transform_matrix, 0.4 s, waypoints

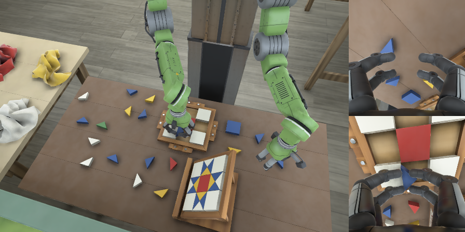R 317 -70 42, 0 0 -100, 8 100 0, 11, tips 18 -15 130, 18 12 131, -18 11 131, -18 -12 131. L 352 301 63, 0 0 -100, 69 -72 0, 39, tips 18 28 131, 18 -28 131, -18 -28 130, -18 28 131. Base. Camera 776 88 914, -51 -19 -84, -29 96 -4
right matrix: -0.996 0.084 -0.002 0.317 0.084 0.996 0.001 -0.070 0.002 0.001 -1.000 0.042; gripper: 0.011; thumb: 0.018 -0.015 0.130; index: 0.018 0.012 0.131; middle: -0.018 0.011 0.131; ring: -0.018 -0.012 0.131
left matrix: 0.720 0.694 0.001 0.352 0.694 -0.720 0.001 0.301 0.001 0.000 -1.000 0.063; gripper: 0.039; thumb: 0.018 0.028 0.131; index: 0.018 -0.028 0.131; middle: -0.018 -0.028 0.130; ring: -0.018 0.028 0.131
base: 0.000 0.000 0.000

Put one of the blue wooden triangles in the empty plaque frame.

right matrix: -0.997 0.076 -0.003 0.318 0.076 0.997 0.000 -0.069 0.003 0.000 -1.000 0.032; gripper: 0.000; thumb: 0.018 -0.010 0.127; index: 0.018 0.002 0.125; middle: -0.018 0.002 0.125; ring: -0.018 -0.001 0.124
left matrix: 0.720 0.694 0.000 0.352 0.694 -0.720 0.001 0.301 0.001 -0.001 -1.000 0.063; gripper: 0.040; thumb: 0.018 0.027 0.131; middle: -0.018 -0.027 0.130
